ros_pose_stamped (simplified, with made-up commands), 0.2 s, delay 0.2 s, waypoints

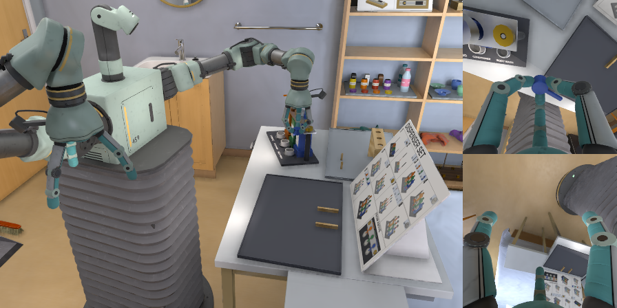R 278 -418 1175, 0 0 -100, 0 100 0, 142, tips 0 -82 147, 71 41 147, -71 41 147. L 502 349 982, 0 -1 -100, 93 -38 1, 21, tips 0 19 146, 17 -9 146, -16 -8 146. Base. Camera 764 -868 1537, -35 81 -47, 93 38 -2
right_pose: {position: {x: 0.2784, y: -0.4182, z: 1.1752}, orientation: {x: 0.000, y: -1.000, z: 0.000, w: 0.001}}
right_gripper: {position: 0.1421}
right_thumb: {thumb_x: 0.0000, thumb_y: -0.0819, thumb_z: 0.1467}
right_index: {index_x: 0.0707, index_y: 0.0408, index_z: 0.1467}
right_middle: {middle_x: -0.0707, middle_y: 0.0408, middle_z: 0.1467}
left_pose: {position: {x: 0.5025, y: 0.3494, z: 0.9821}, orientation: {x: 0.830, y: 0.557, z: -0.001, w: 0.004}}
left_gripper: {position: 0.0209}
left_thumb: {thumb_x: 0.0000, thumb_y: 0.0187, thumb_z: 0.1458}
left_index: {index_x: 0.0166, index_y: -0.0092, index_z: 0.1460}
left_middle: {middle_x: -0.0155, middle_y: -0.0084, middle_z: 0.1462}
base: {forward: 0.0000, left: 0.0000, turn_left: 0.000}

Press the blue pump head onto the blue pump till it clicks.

right_pose: {position: {x: 0.2786, y: -0.4191, z: 1.1751}, orientation: {x: 0.000, y: -1.000, z: 0.001, w: 0.002}}
right_thumb: {thumb_x: 0.0000, thumb_y: -0.0818, thumb_z: 0.1467}
left_pose: {position: {x: 0.5054, y: 0.4478, z: 1.0221}, orientation: {x: 0.976, y: 0.217, z: 0.004, w: 0.001}}
left_gripper: {position: 0.0063}
left_thumb: {thumb_x: 0.0000, thumb_y: 0.0008, thumb_z: 0.1368}
left_index: {index_x: -0.0063, index_y: 0.0036, index_z: 0.1312}
left_middle: {middle_x: 0.0073, middle_y: 0.0043, middle_z: 0.1313}
base: {forward: 0.0000, left: -0.0007, turn_left: 0.000}
